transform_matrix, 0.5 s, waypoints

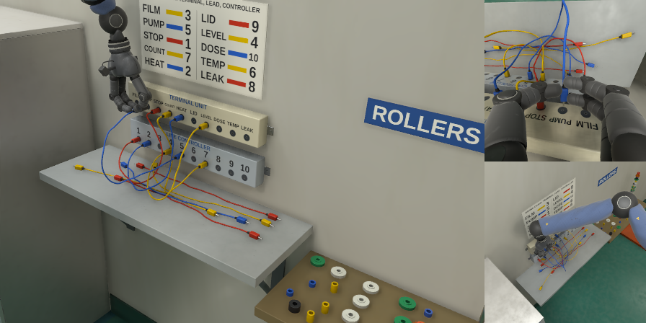R 906 33 211, 10 -14 -99, -13 98 -15, 4, tips 0 -17 159, 15 6 160, -15 14 159. Base. Camera 162 -1105 697, 66 61 -43, 70 -72 5
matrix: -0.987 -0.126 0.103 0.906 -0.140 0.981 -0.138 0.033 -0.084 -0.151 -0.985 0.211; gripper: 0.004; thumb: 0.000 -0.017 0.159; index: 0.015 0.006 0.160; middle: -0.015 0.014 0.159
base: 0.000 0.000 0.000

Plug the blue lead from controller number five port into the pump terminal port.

matrix: -0.989 -0.112 0.093 0.918 -0.125 0.982 -0.145 0.033 -0.075 -0.155 -0.985 0.211; gripper: 0.000; thumb: 0.000 -0.003 0.151; index: 0.015 -0.004 0.154; middle: -0.015 0.005 0.155
